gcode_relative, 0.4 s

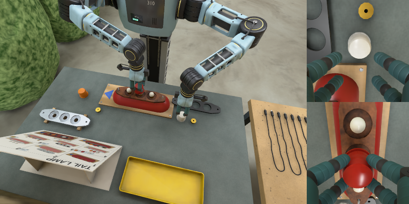R 420 65 963, 0 0 -100, -100 -8 0, 20, tips 19 -17 130, 19 19 131, -19 18 130, -19 -20 131. L 453 300 914, 1 0 -100, 100 8 1, 40, tips 19 28 131, 19 -28 131, -19 -29 131, -19 28 131. Base. Camera 854 266 1570, -51 -14 -85, -29 96 1

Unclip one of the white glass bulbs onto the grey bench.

T1 G91 G1 X14.8 Y-78.8 Z2.4 A0.0 B0.0 C0.0 S4.0
T1 M100 (index) 0.0 -1.0 0.0
T1 M100 (middle) 0.0 -0.7 -0.9
T1 M100 (ring) 0.0 1.1 0.0
T2 G91 G1 X-16.7 Y-81.3 Z22.9 A0.0 B0.0 C0.0 S40.9
